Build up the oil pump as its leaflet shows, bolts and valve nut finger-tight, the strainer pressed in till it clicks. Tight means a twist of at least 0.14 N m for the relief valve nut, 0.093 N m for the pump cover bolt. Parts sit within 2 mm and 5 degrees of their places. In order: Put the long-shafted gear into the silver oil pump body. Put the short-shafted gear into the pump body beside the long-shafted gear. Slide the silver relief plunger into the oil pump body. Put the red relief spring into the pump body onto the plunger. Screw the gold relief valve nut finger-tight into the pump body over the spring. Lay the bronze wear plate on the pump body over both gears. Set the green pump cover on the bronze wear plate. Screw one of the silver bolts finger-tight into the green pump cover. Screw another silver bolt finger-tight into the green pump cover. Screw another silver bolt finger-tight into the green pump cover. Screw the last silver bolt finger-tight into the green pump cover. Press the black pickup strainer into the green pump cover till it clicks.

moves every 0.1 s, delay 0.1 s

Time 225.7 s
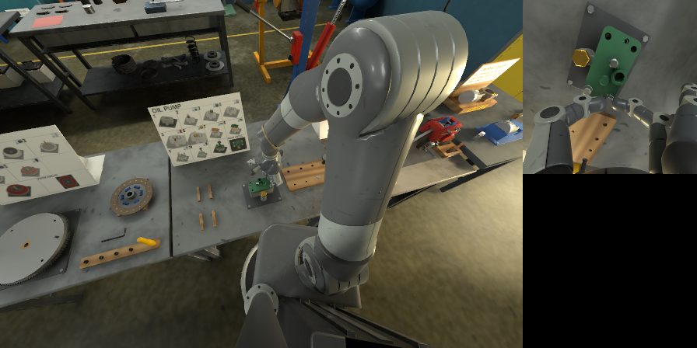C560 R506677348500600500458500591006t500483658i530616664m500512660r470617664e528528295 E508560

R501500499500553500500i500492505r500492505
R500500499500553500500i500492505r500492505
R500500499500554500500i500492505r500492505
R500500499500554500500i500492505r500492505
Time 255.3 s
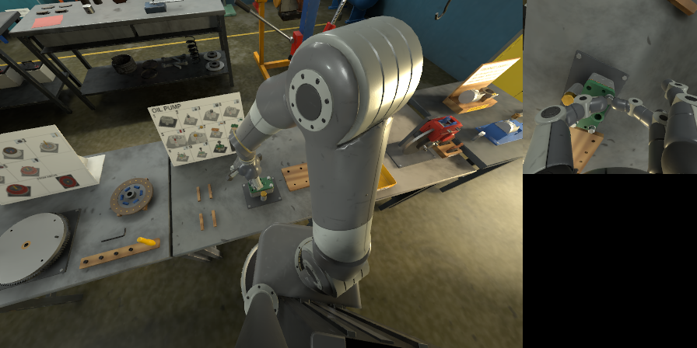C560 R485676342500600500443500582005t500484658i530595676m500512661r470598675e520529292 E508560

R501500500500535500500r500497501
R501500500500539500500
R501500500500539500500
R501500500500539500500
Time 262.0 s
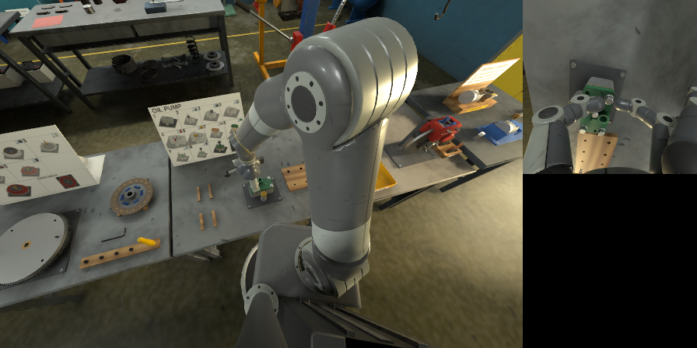C560 R485677342500600500443500582009t500482658i530624657m500514660r470625657e520529293 E508560

Rt500504500m500495500
Rt500499500m500495500
R500500500500505500500t500500499m500498499
R500500500500524500500t500503497i500496504m500495496r500496504e493500495
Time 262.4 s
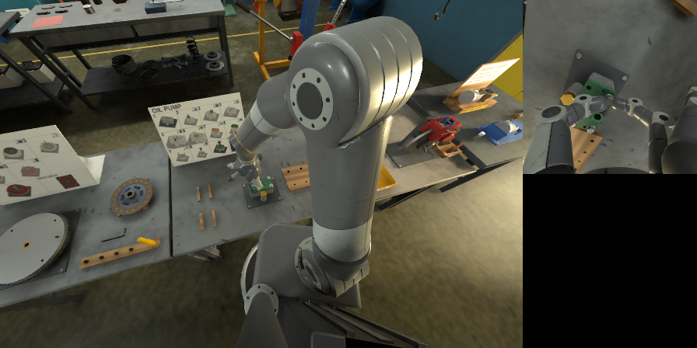C560 R485677342500600500439500579006t500483659i530624657m500512661r470625657e521529293 E508560

R501500499500544500500t500506496i500493506m500492494r500493506
R500500499500552500500i500493506m500491494r500493506
R500500500500554500500t500506497i500492506m500490495r500492506
R500500499500554500500i500492506r500492506
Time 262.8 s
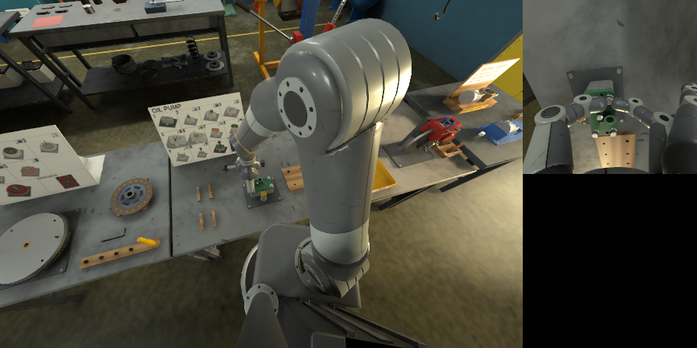C560 R485677342500600500509500600006t500484658i530617663m500512660r470618663e516529290 E508560

R500500499500553500500i500492506r500492506
R500500499500553500500i500492505m500489494r500492505
R500500499500553500500i500492505r500492505
R500500499500554500500i500492505r500492505
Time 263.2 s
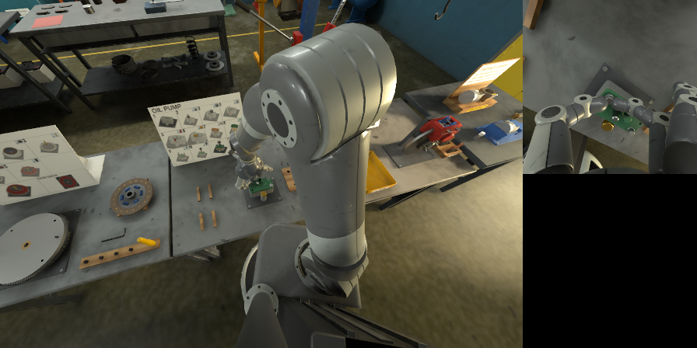C560 R486677342500600500580500561006t500484658i530607670m500513660r470607670e512529287 E508560

R500500499500550500500i500492505r500492505
R499500499500530500500
hold
R499500499500501500500r500496502
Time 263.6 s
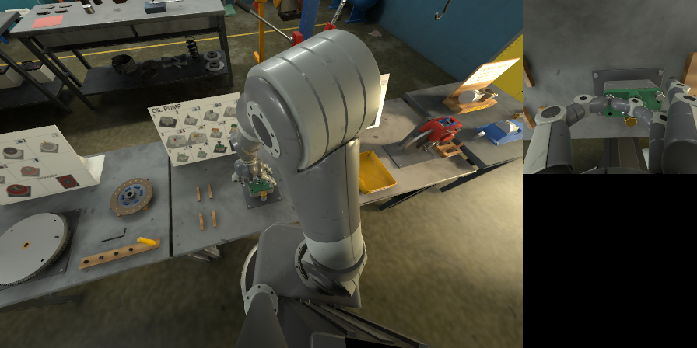C560 R486677342500600500599500517005t500484658i530600675m500512660r470606671e509530286 E508560

hold
Rt500504498m500492496r500497502
Rt500501499m500497498r500499501
R499500499500496500500t500499500m500501500r500500501
R499500499500476500500t500497500m500502500
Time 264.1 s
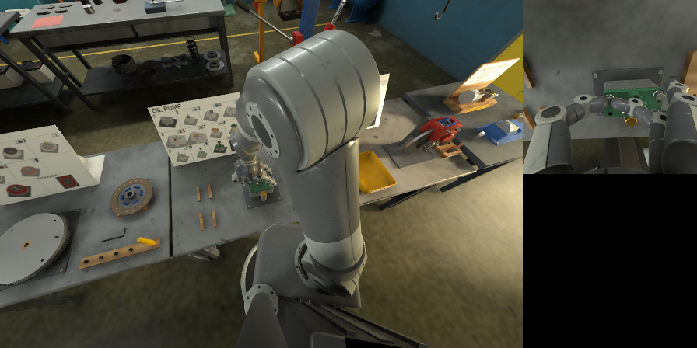C560 R486677342500600500598500519006t500484658i530600675m500513661r470607671e509530286 E508560

R499500500500455500500t500496500m500504500r500501499
R500500501500447500500t500496500r500502498
R500500501500446500500m500503500
R500500500500447500500t500499500i500510494m500502500r500506496
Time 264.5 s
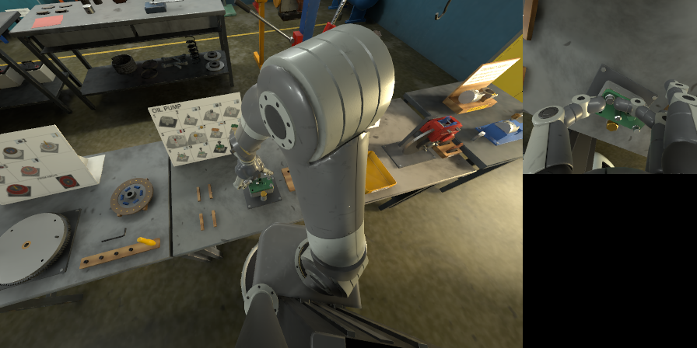C560 R485677342500600500558500581013t500480658i530600675m500517661r470603673e514529289 E508560

R500500500500447500500i500517489r500513491
R500500500500447500500i500518487r500514491
R500500500499450500500i500515488r500519485
R500499500499469500500i500510492r500512490
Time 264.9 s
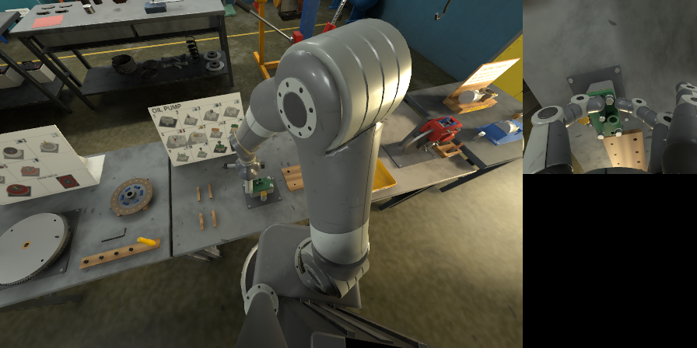C560 R485677342500600500481500598015t500480658i530617663m500518661r470615665e518529292 E508560

Ri500507494r500509492
Ri500504497
hold
R500501500500497500500t500504500m500495500
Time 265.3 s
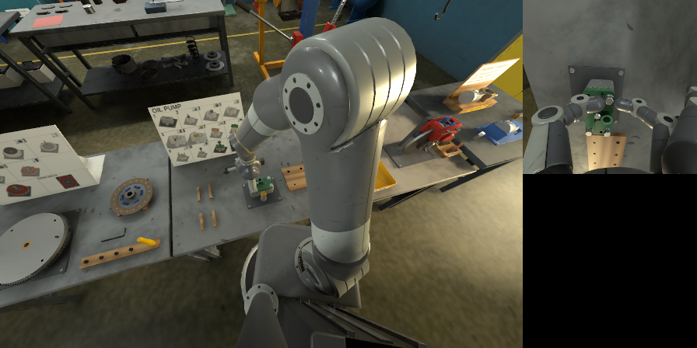C560 R485677342500600500473500596015t500480658i530625657m500518661r470624657e519529292 E508560

R500500500500477500500t500505500m500494500
R500500500500460500500t500505500
R500500500500471500500t500504500m500494499
Rt500499499m500494499
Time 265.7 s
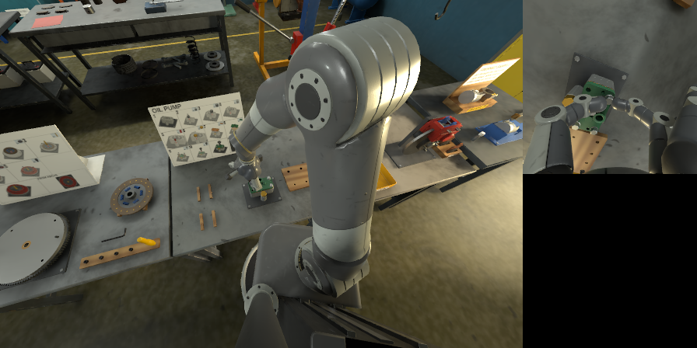C560 R485677342500600500437500578006t500484659i530625657m500513661r470624657e521529294 E508560

Rt500500498m500497498
R500500500500505500500t500503497i500496503m500494496r500495504e496500497
R501500499500524500500t500506496i500493506m500492494r500493506
R501500499500544500500i500493506m500491495r500492506
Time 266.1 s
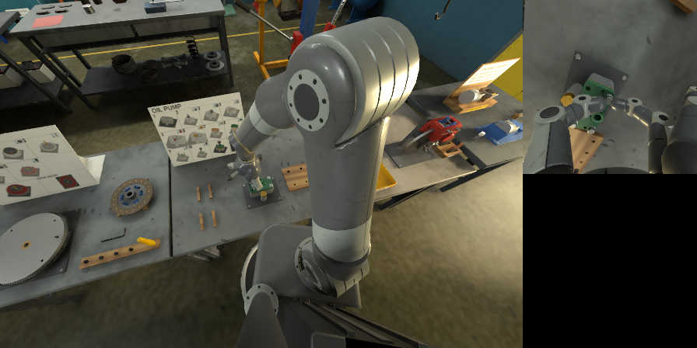C560 R485677342500600500450500586006t500483658i530621660m500512660r470621660e519529292 E508560

R501500499500553500500t500507497i500492506m500490495r500492506
R500500499500554500500t500506497i500492506r500492506
R500500499500554500500i500492506r500492505
R500500499500554500500i500492505m500489494r500492505
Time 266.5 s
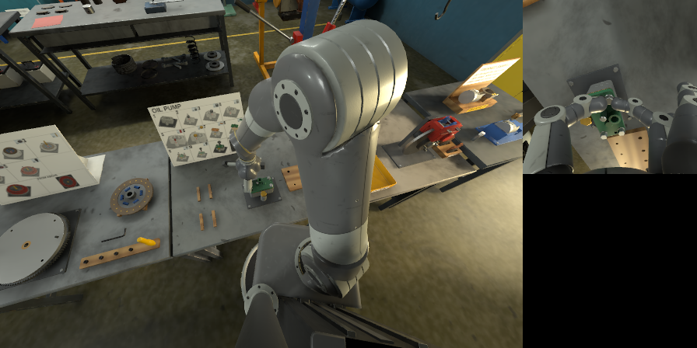C560 R485677342500600500529500596006t500483658i530612667m500512661r470612667e515529290 E508560

R500500499500554500500i500492505r500492505
R500500499500554500500i500492505r500492505
R499500499500554500500i500492505r500492504
R499500499500550499500r500492504
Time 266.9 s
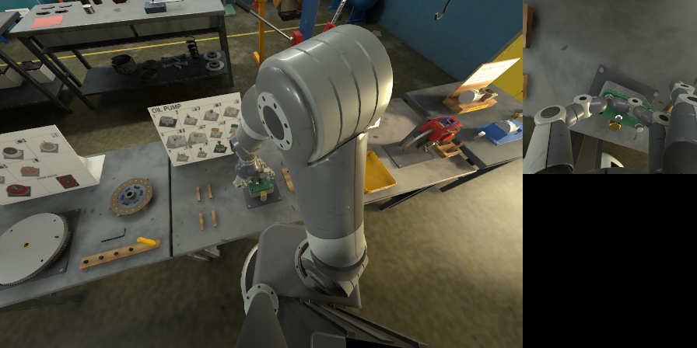C560 R486677342499600500590501543006t500484658i530603673m500512661r470602672e511529287 E508560

R499500499500531499500i500496502r500493504
hold
Rr500492504
Ri500499500
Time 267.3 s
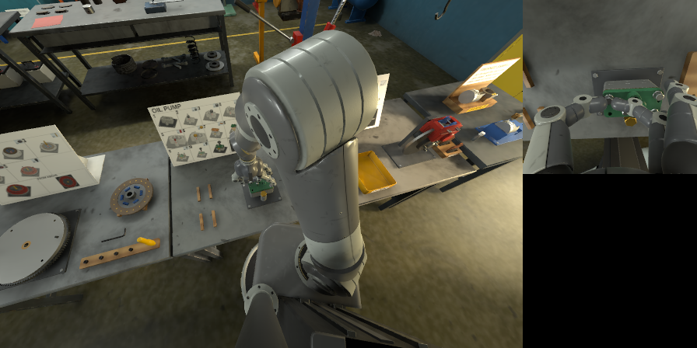C560 R486677342501600500598499517005t500483658i530599675m500512661r470605671e509530286 E508560

R499500499500501501500t500504498m500492496r500494503
Rt500501499m500497498r500498501
R499500499500496500500t500499500i500501500m500501500r500500501
R498500499500477500500t500498500m500502500
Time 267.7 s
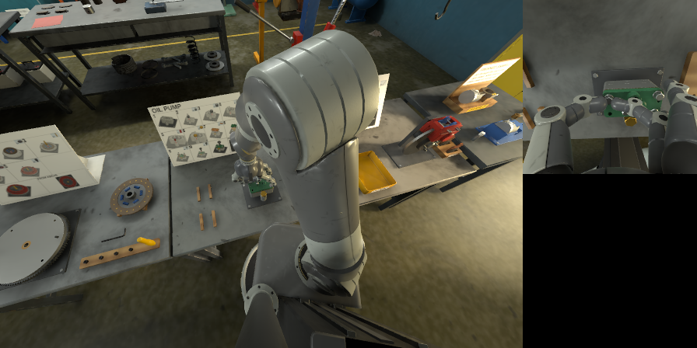C560 R486677342500600500598500520006t500483658i530598675m500512661r470605671e509530286 E508560

R499500500500457501500t500496500m500504500r500499501
R500500501500448501500m500503500r500499500
R500500500500446500500
R499500500500446500500t500499500i500511493m500503500r500509494
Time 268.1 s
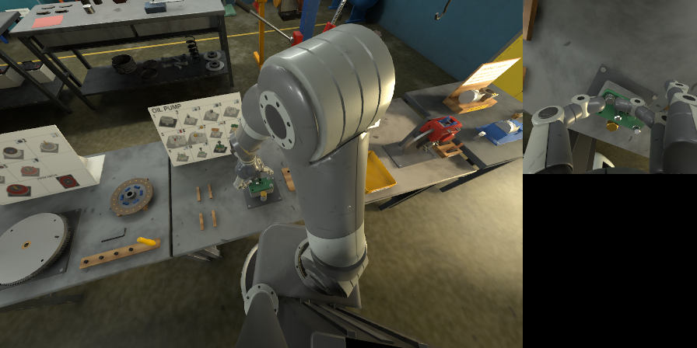C560 R485677342500600500559500581013t500480658i530599675m500516661r470604672e514529288 E508560

R499500500500446500500i500514491m500501499r500514490
R500500501500447500500i500515490r500516489
R500500500500451500500t500501500i500515489r500512492
R500500500500470500500i500512490r500507494
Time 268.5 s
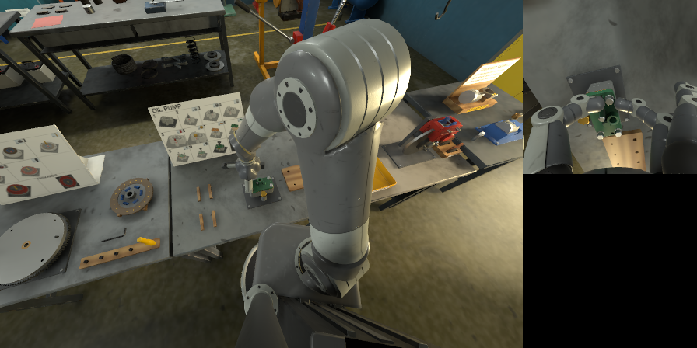C560 R485677342500600501481499598014t500480658i530615665m500517660r470620661e518529292 E508560

R500500500499490500500i500509493r500504497
Ri500505496r500502498
Ri500503498r500505496
R501499500500497500500t500504500m500496500r500503497
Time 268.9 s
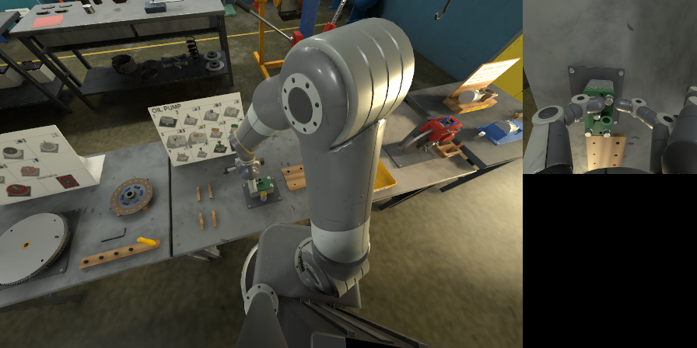C560 R485677342500600500472500596014t500480658i530624657m500517660r470622659e518529292 E508560

R501499499500477500500t500505500m500495500
R500500499500461500500m500495500r500501499
R500500500500472500500t500504500m500495500
R500500501500491500500t500500499m500498499
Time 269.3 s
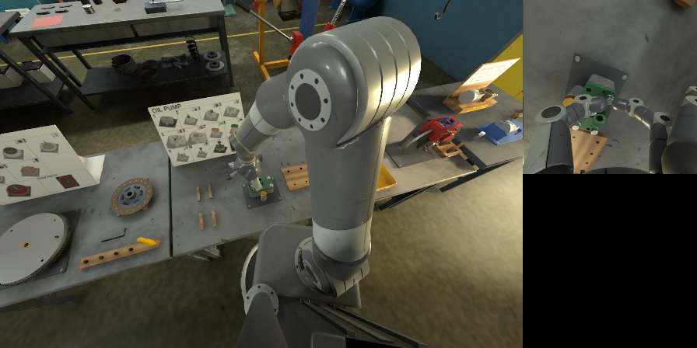C560 R485677342500600500437500578006t500484658i530625657m500513661r470625657e521529293 E508560

Rt500502498i500498502m500495497r500496503
R500500500500505500500t500504496i500493506m500492494r500493506
R500500500500524500500t500505497i500491508m500492495r500493506
R500500500500544500500t500507497i500491507m500490495r500492506e489499493
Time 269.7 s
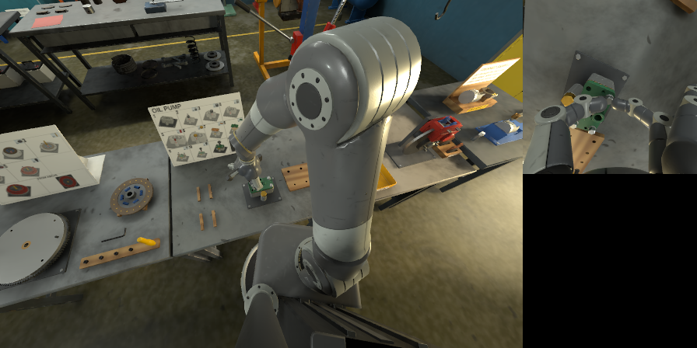C560 R485677342500600500450500586006t500484658i530620662m500512660r470619661e520529293 E508560

R500500500500552500500i500492506r500492506
R500500500500553500500i500492505r500492506
R500500500500554500500i500497502r500492505
R500500499501554500500t500506496r500492505
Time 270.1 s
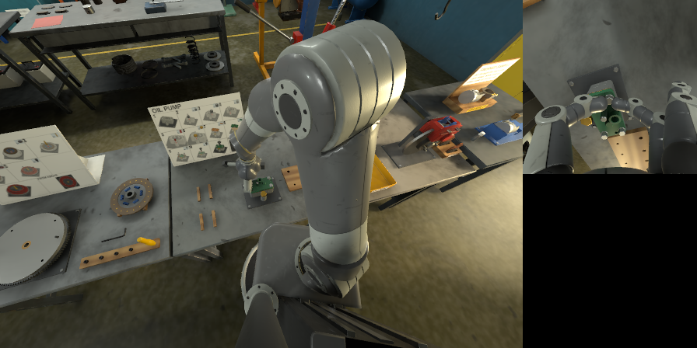C560 R485677342500600499530501595005t500484658i530606672m500513660r470610668e515529290 E508560

R500500499501553500500i500502498r500492505
R500500499500553500500r500492505
R500500499500553500500r500492504
R500500499500549500500r500495502
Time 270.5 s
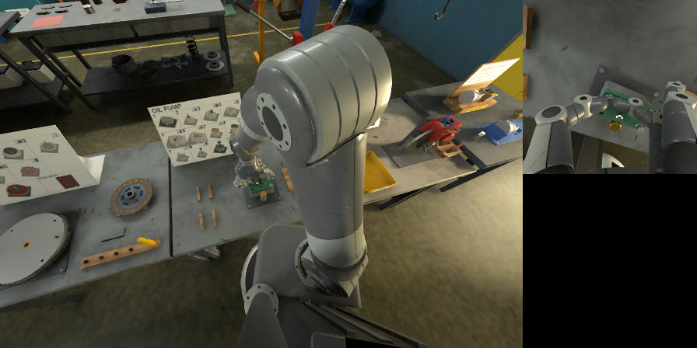C560 R486677342500600500591500542005t500484658i530602674m500513661r470601674e511529286 E508560

R499500499500530500500
R499500499500510500500r500494503
hold
Rr500492504
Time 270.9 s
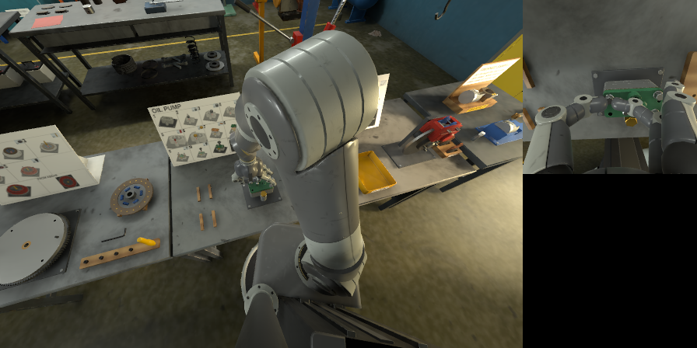C560 R486677342500600500599500517005t500484658i530602674m500513661r470605671e509530285 E508560

Rt500505497i500505497m500492496r500494503
Rt500502499i500502499m500497499r500498501
R499500499499496500500t500499500i500501500m500501500r500500501
R499500499499476500500t500497500m500502500r500500501
R499501500500456500500t500496500m500504500r500499500
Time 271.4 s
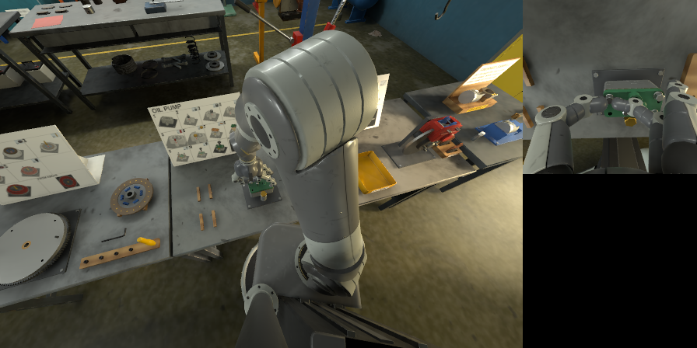C560 R486677342500600500595500532007t500484658i530602674m500514661r470606671e510530286 E508560

R500500500500448501500t500496500i500499501m500503499r500499500
R500500500500446500500i500503498m500503500r500503497
R500500501500446500500i500507496r500507496
R500500501500446500500i500513491m500501500r500512492
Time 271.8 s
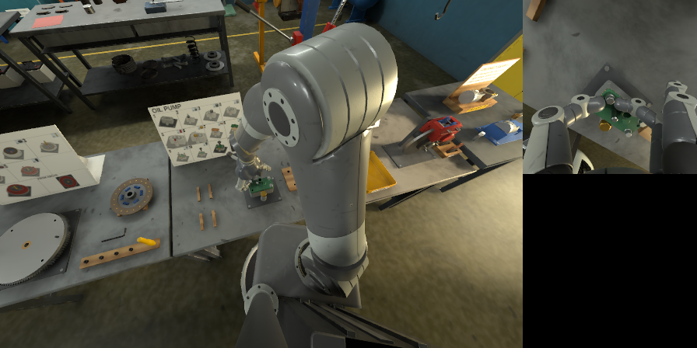C560 R485677342500600500540500592014t500480658i530602674m500517661r470608669e515529290 E508560

R500500500500447500500i500518487r500512491
R500500499499451500500r500511491
R500499500499470500500i500508494r500508493
R500500501500490500500i500505496
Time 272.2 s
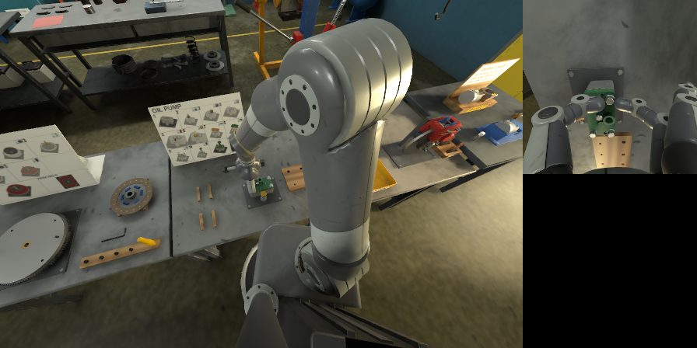C560 R485677342500600500474500597015t500480658i530617664m500518661r470621660e518529292 E508560

R500500500i500505496r500503498
Ri500505495
R500500500500497500500t500504500i500505495m500495500r500501499
R500500500500477500500t500505500i500504496m500494500
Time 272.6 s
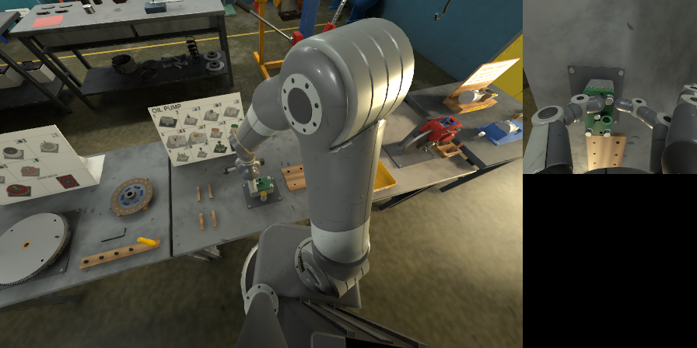C560 R485677342500600500470500596014t500480658i530620661m500517661r470624657e518529292 E508560

R500499500500461500500t500505500
R501499500500472500500t500504500m500494500
R500500500t500499499m500494499r500501500
Rt500500499m500497498
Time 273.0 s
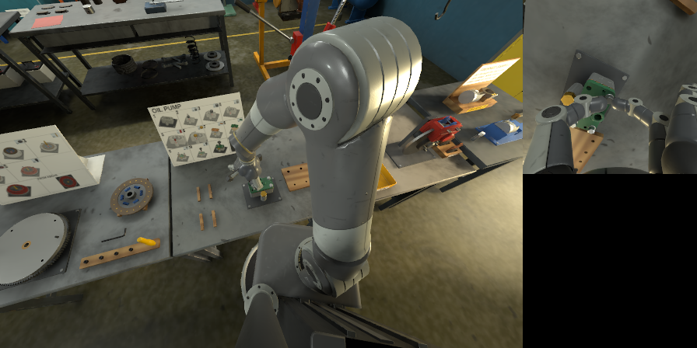C560 R485677342500600500437500577005t500483659i530620661m500512661r470625656e521529293 E508560

R500501500499504500500t500503497i500502498m500494495r500497503
R500500499499524500500t500506496i500498502m500492494r500493506
R500500499500544500500i500494505m500490494r500492507
R500500499501552500500t500506497i500493505r500492506
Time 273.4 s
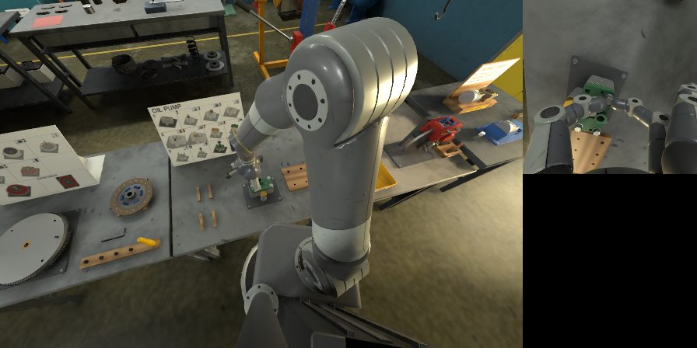C560 R485677342500600500467500594006t500483658i530617664m500512660r470620661e519529293 E508560

R500500499500554500500i500493505r500492506e488500490
R500500499500554500500i500494504r500492506
R500500499500554500500i500494504r500492505
R500500499500554500500i500494504r500492505
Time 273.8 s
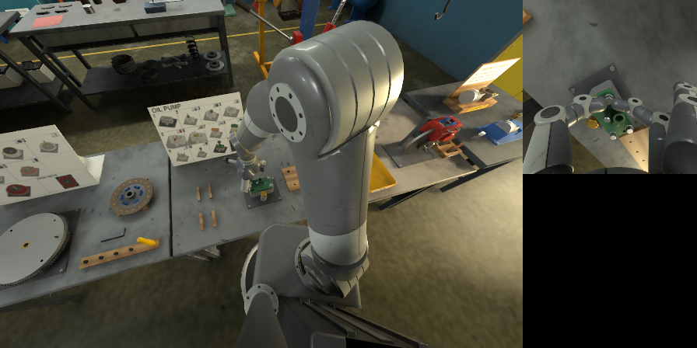C560 R486677342500600500548500588006t500483658i530609669m500512661r470611668e514529289 E508560

R500500499500554500500i500494503r500492505
R499500499500554500500r500492505
R499500499500550499500i500497501r500493504
R499500499500531499500i500495503m500489494r500496502
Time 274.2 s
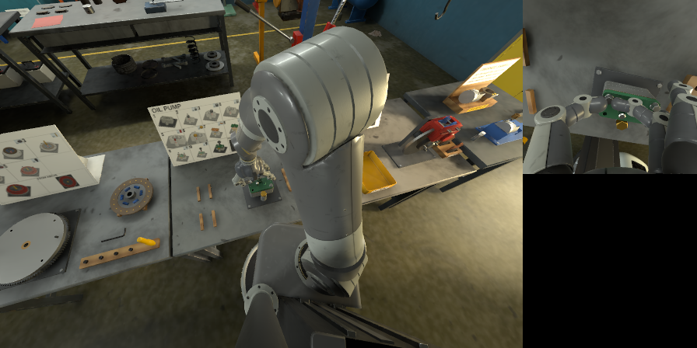C560 R486677342500600500597500526005t500484658i530603672m500512661r470603673e509530286 E508560

Ri500494503
R499500499500502500500
hold
Ri500497501r500494503
Rt500504498m500492496r500495502
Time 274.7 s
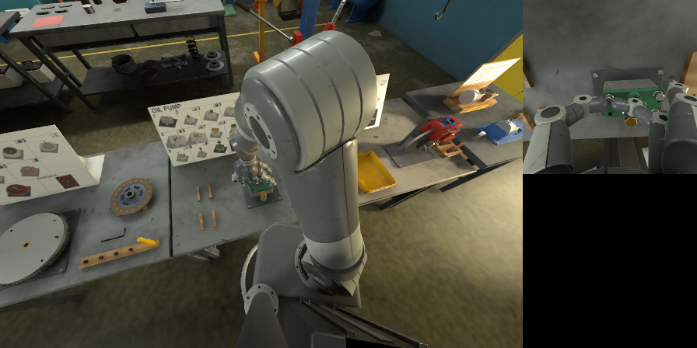C560 R486677342501600500599500517005t500483658i530595676m500512661r470605671e508530285 E508560

Rt500502499i500501500m500497498r500499501
R499500499500496501500t500499500m500501500r500500501
R499500500500477501500t500498500m500502500r500500501
R499500500500456500500t500496500m500504500r500499500
R499500500500448500500r500499500
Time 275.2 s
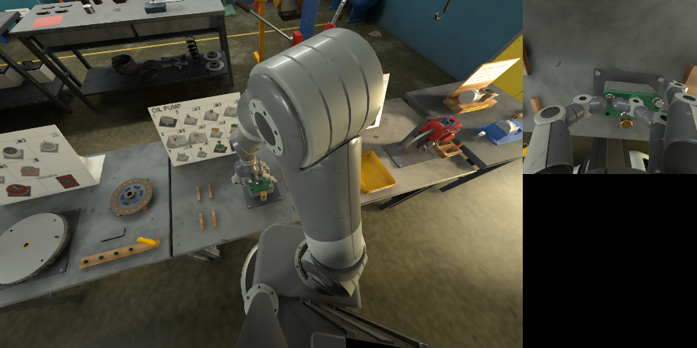C560 R486677342500600500586500550009t500482658i530598676m500515661r470606672e511529287 E508560

R499500500500447500500m500503500
R500500500500446500500i500505497m500503500r500504497
R500499501500446500500i500514492m500502500r500511492
R500499501500447500500i500516490m500501499r500514490
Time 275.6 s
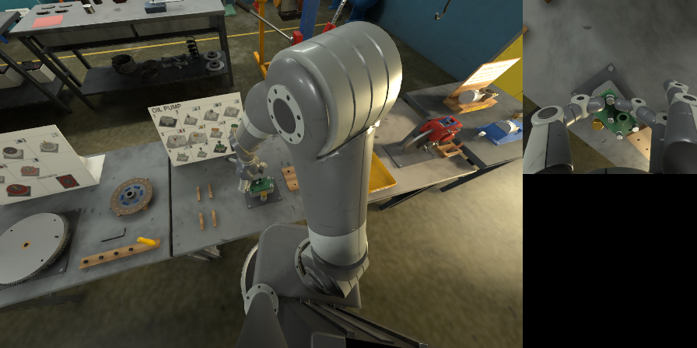C560 R485677342500600500520500598015t500480658i530602673m500518661r470608669e516529290 E508560

R500500500500451500500i500516489m500500499r500514490
R500500500499470500500i500513490r500510492
R500500500499490500500i500511491
Ri500508494r500503497
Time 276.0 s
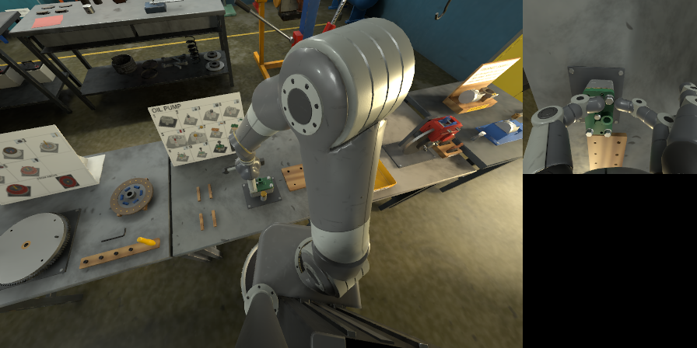C560 R485677342500600500472500596015t500480658i530620661m500518660r470622659e518529292 E508560

hold
R500500500500497500500t500504500i500502498m500496500
R500500500500478500500t500505500m500495500
R500500500500461501500
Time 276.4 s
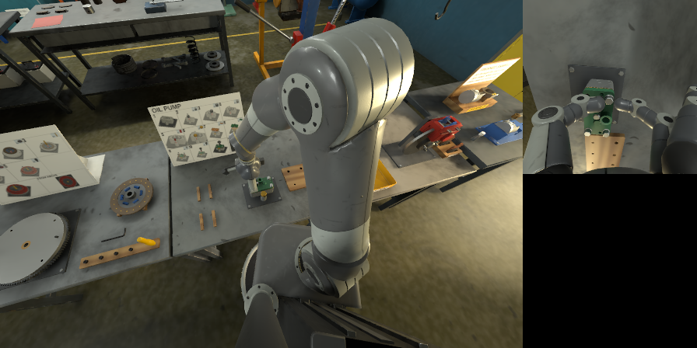C560 R485677342500600500458500591010t500482658i530624658m500515660r470624657e519529293 E508560

R501500500500471501500t500504500m500495500
Rt500498500m500495500
Rt500498500m500499500
R500500500500505500500t500501499i500499501m500497498r500499501
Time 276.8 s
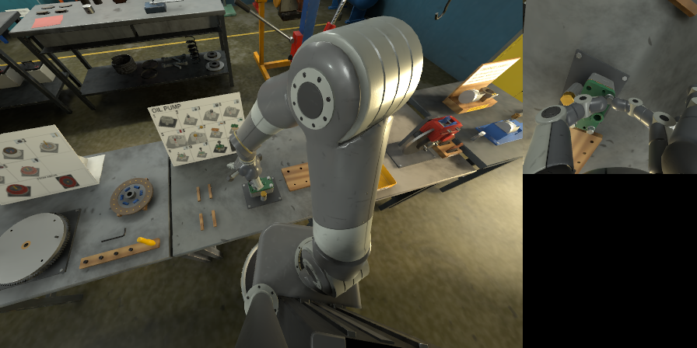C560 R485677342500600500436500577006t500483658i530624657m500512661r470624657e521529293 E508560

R500500499500524500500t500505498i500495504m500494496r500494505
R500500499500544500500t500507497i500493506m500491495r500493506
R501500499500552500500i500492506r500492506
R501500500500554500500i500492506m500490494r500492506
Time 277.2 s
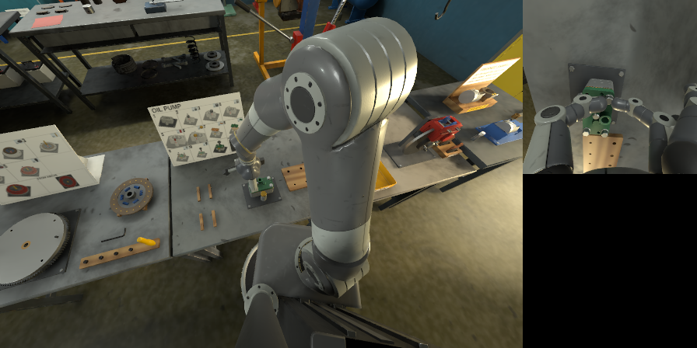C560 R485677342500600500488500599006t500484658i530618662m500512660r470618662e518529291 E508560

R501500499500554500500i500492506r500492506
R500500499500554500500i500492505r500492505e486500492
R500500499500553500500i500492505r500492505
R500500499500553500500i500492505r500492505
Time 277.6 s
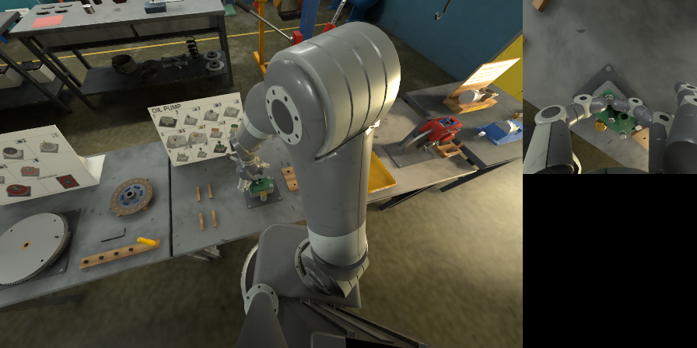C560 R485677342500600500566500576006t500484658i530609668m500513660r470608669e513529288 E508560

R500500499500553500500i500492504r500492505
R500500499500550500500i500492504m500489494r500492505
R499500499500530499500i500493504r500492504
R499500499500510499500
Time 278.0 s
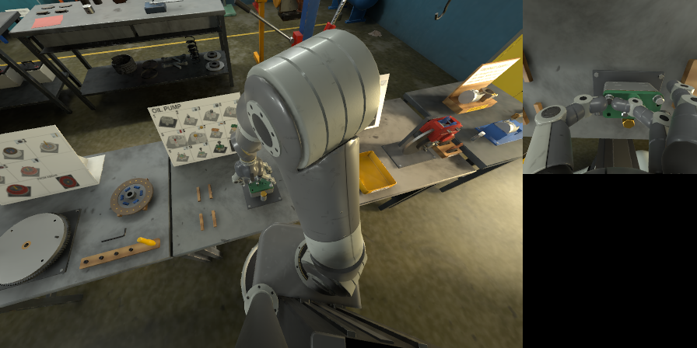C560 R486677342500600500598500518005t500484658i530600673m500512660r470605671e508530286 E508560

Rt500506496i500496503r500492504
Ri500496502
Rt500505497i500498501m500492495r500494503
R499500499500499501500t500502499i500501499m500497499r500498501
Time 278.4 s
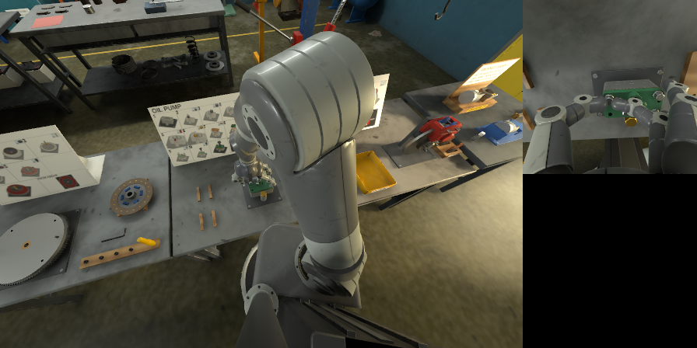C560 R486677342501600500599499516005t500484658i530596676m500512661r470605671e508530285 E508560

R499500499500495501500t500499500m500501500r500499500
R499500499500477500500t500497500m500502500r500499500
R499500500500456500500t500496500m500504500
R499500500499447500500i500501500m500504499r500501500
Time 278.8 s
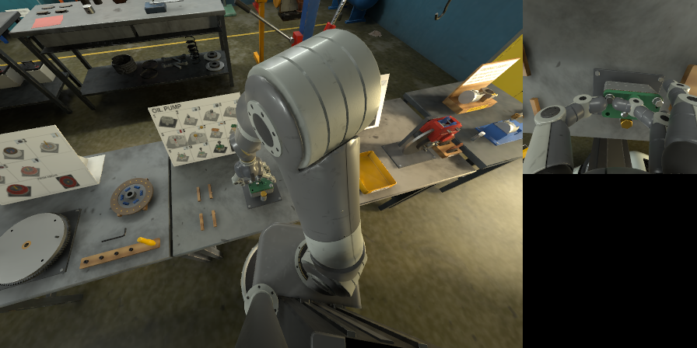C560 R486677342500600500587500550010t500482658i530597675m500515661r470604671e511530287 E508560

R500500501499446500500
R500500501500446500500i500512494r500508495
R500500500500447500500i500518489r500513491
R500500499500447500500i500518488r500514490
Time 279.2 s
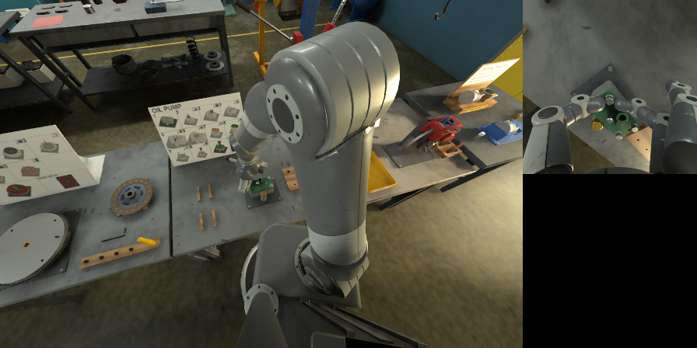C560 R485677342500600500520500598014t500480658i530607670m500518660r470611667e515529290 E508560

R500499500500450501500i500515489r500511492
R500499500499470500500i500510492r500508494
R500500500499491500500i500507494
R499500500500499500500
